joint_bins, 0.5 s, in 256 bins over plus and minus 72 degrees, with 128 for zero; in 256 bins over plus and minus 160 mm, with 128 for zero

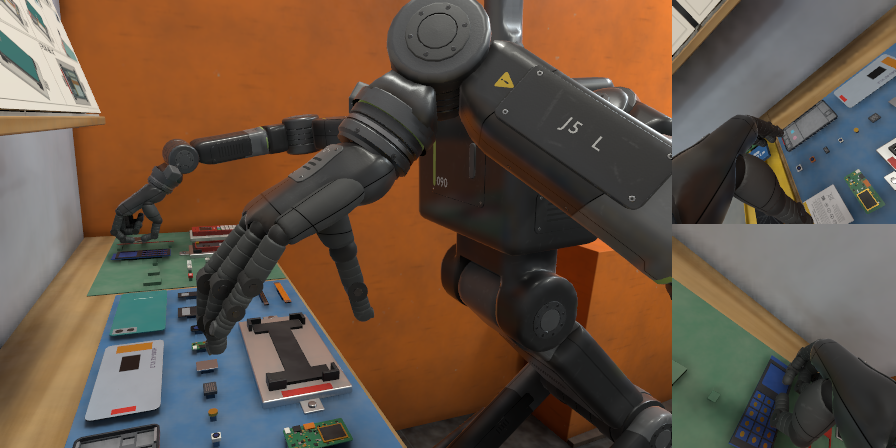R joints 89 56 -95 68 82 -45 15, 630 -418 32, -2 0 -100, 100 3 -2, 4, tips 17 33 106, 18 60 108, 6 44 74, -10 40 66, -21 39 60. L joints 45 64 -17 127 61 -96 40, 433 318 166, -1 0 -100, -100 0 1, 96, tips 15 12 123, 21 -106 124, 4 -106 125, -13 -107 122, -28 -104 102. Torso joints 248. Base. Camera 503 635 316, -30 -93 -23, -95 30 3

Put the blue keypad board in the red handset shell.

128 128 128 127 128 128 128 9 128 128 128 128 128 128 128 128 128 128 128 128 128 128 128 128 128 128 128 128 128 128 255 128 128 128 128 128 128 128 128 128 128 128 128 128 128 128 128 128 128 128
